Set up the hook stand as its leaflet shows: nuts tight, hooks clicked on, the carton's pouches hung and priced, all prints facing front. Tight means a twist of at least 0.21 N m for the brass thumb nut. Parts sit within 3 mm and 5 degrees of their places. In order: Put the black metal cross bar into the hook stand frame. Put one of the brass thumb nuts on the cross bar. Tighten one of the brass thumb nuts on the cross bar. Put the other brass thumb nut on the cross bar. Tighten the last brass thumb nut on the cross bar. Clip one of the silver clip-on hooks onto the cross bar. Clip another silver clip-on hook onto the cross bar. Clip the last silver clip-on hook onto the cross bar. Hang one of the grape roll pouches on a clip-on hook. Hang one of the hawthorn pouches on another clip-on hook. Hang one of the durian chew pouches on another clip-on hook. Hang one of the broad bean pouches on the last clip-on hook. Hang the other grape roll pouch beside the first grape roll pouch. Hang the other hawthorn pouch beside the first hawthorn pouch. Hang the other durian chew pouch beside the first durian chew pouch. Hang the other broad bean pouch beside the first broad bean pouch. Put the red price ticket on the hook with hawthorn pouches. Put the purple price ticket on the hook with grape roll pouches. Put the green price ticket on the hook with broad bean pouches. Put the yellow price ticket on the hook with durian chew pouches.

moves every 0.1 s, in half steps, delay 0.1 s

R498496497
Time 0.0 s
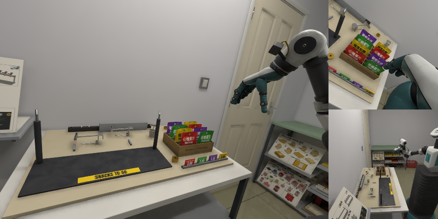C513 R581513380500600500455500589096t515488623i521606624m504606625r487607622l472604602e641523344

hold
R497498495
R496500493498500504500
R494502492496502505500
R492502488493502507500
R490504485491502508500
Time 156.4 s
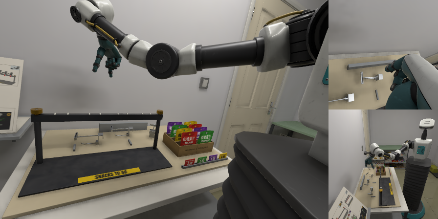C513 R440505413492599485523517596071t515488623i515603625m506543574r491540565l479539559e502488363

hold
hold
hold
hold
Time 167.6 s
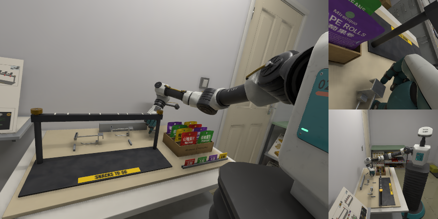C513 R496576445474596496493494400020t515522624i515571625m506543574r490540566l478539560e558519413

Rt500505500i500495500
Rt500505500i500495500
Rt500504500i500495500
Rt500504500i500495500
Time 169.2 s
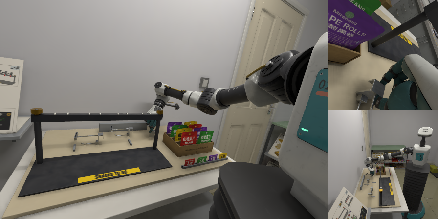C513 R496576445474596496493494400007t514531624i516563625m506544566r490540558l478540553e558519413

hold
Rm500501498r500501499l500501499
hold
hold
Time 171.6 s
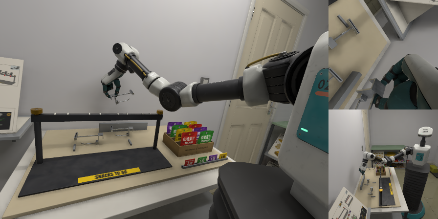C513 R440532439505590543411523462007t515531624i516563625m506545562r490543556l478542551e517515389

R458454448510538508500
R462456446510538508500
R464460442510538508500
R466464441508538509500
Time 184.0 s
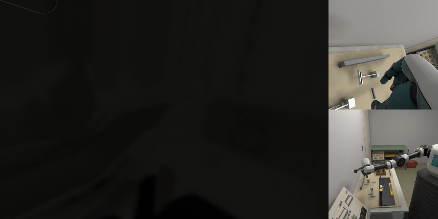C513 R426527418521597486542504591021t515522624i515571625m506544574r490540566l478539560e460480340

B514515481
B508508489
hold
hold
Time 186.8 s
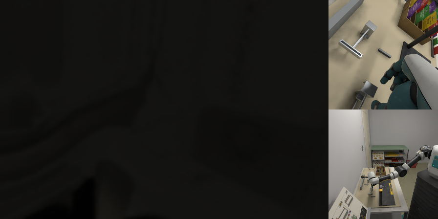C513 R441569408492600497592509538021t515522624i515571625m506544574r490540566l478539560e468514333

R501496497
hold
R502504499
R501516502500502500500
R501526502
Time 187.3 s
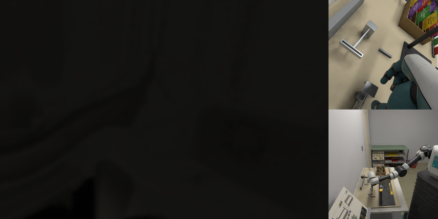C513 R441570408492600496592509538021t515522624i515571625m506544574r490540566l478539560e468514333

R500526500
R501520497
hold
R502500496
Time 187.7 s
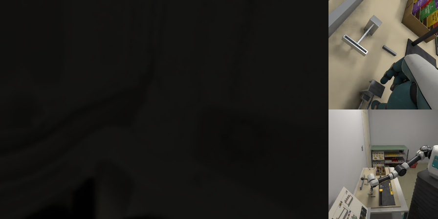C513 R441575409492600496593509537021t515522624i515571625m506544574r490540566l478539560e466511335

hold
Rt500505500i500495500
hold
Rt500505500i500495500
Rt500504500i500495500
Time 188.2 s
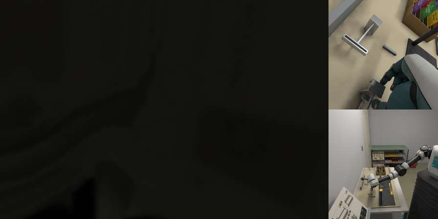C513 R441576409492600496593509537015t515525624i515568625m506544574r490540566l478539560e466511335

Rt500504500i500495500
Rt500504500i500495500
Rt501505499i501494498r500500499
Rt502517495i503483494m500500498r500500497l501500498
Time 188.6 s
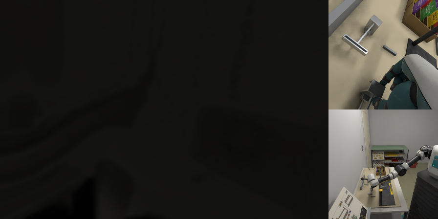C513 R441575409492600496593509537011t515529625i515564626m506544574r490540566l478539560e466511335

Rt503527489i505473488m500500497
Rt503530488i505472487m500500497r500500497l501500497
Rt503530488i506470487m500500497r500500497
R501492497m500500497r500500497l501500497
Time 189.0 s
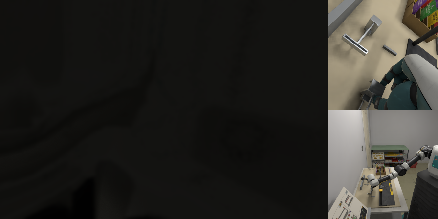C513 R441576409492600496593509537008t516531624i515563625m507544571r490540563l479539557e466511335

R501476497m500500497r500500497
R503458498498496501500m500500497r500500497l500500498
R513446501498484501500m500500497r500501497l500500498
R523440506498474501500
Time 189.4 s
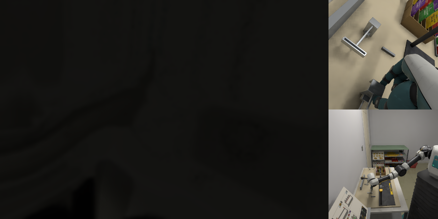C513 R441573409492600496592509537008t516530624i515562625m507544568r490540560l479539555e467512334

R533438509498466501500t502530488m500500497r500501498l500501498
R535436513499464503500
R539438515499462503500
R540436517499462503500m500501498r500501499l500501499
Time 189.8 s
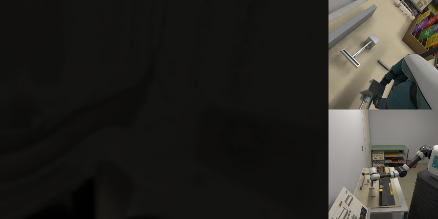C513 R447560411491599493582511556008t515531624i515562625m507544564r490541557l479540552e476520334

R542436515498462501500
R542436515498462501500
R542438515497462502500r499501499l500501500
R542440515497462502500
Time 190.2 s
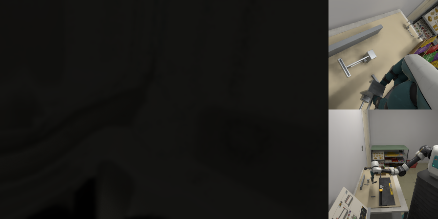C513 R455548415492599490564513576008t515531624i515562625m507545562r490542556l478541551e486523337

R540442517499462503500
R540444517499462503500
R539446515498462504500
R536448514497462502500
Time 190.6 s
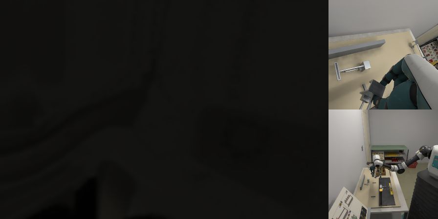C513 R463537419494599487541515590008t515531624i515562625m507545562r489543556l478542551e497522343

R532454512498464501500
R528458510499462503500
R524464508499464503500
R521468506499468503500
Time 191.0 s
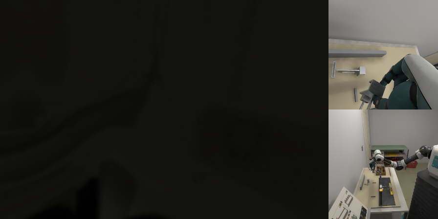C513 R470528422496599484515516597008t515531624i515562625m507545562r489543556l478542551e508518349

R514478503499474503500
R507484500498482501500
R502492499498492501500
hold
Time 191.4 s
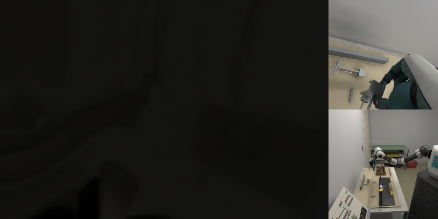C513 R473524423498598483496517598008t515531624i515562625m507545562r489543556l478542551e516515352

R501496497
hold
hold
B497501504
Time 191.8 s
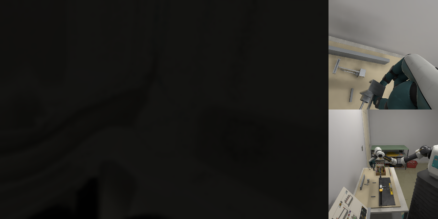C513 R473524423498598482495518598008t515531624i515562625m507545562r489543556l478542551e517514352

B486503517
B472506535
B459509550
B449511561
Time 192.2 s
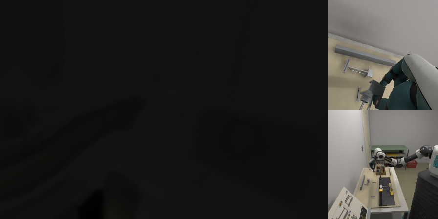C513 R466524417499598482489518598008t515531624i515562625m507545562r489543556l478542551e516514349

B445511566
B447511564
B454509557
B464507545
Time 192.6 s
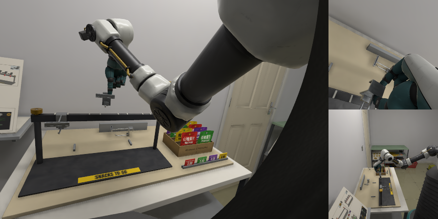C513 R452523391502598483471517594008t515531624i515562625m507545562r489543556l478542551e512514336

B479504527
hold
hold
hold
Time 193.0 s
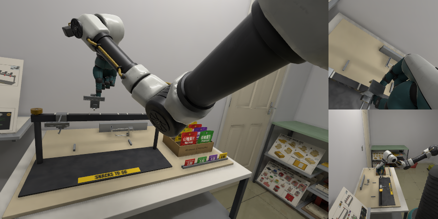C513 R447524383503598482465518592008t515531624i515562625m507545562r489543556l478542551e509514329

hold
Rt504530488
hold
hold
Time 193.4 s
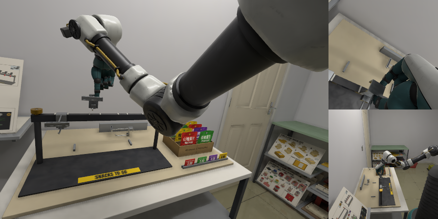C513 R446524383504598483465518592008t515531624i515562625m507545562r489543556l478542551e510514329

hold
hold
hold
R503510493502494499500
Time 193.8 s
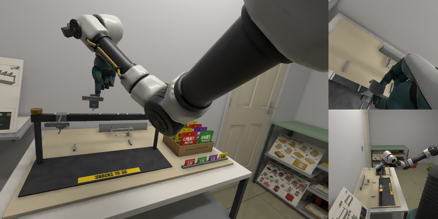C513 R446524383504598482465518592008t515531624i515562625m507545562r489543556l478542551e510514329

R505524489503488498500
R507542488504484499500
R505552489504484499500
R502548496503490498500
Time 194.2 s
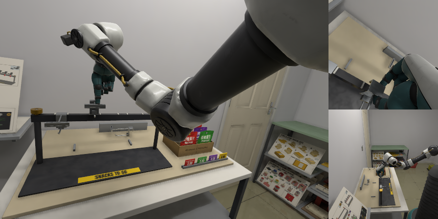C513 R447531382506599485458516589008t515531624i515562625m507545562r489543556l478542551e514516329

R498532501502496499500
R497514502
hold
R501496497
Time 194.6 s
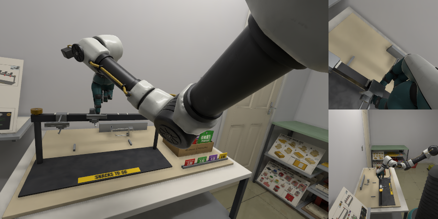C513 R447537383507599486455515588008t515531624i515562625m507545562r489543556l478542551e516519327

hold
hold
R501498504501504502500
R501500509504506502500
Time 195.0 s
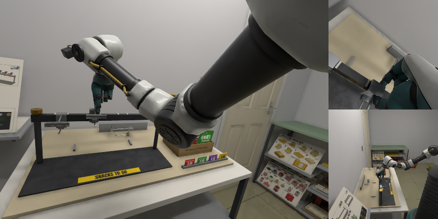C513 R447537382507599486455515588008t515531624i515562625m507545562r489543556l478542551e516519327

R500502507
R499504503
R500508500500502500500
R500512500
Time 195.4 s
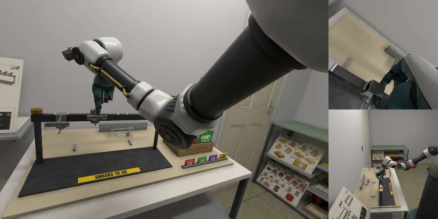C513 R447538384506599488457514589008t515530624i515562625m507545562r489543556l478542551e516520327

R500516500
R499516498
R499516498
R499514498
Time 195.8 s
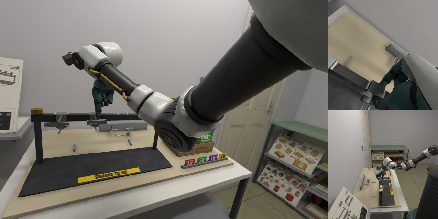C513 R447542384505599488458514590008t515530624i515562625m507545562r489543556l478542551e516521326

R501512497t505531487i506472487
R501512497499498498500
hold
R501506497499496498500
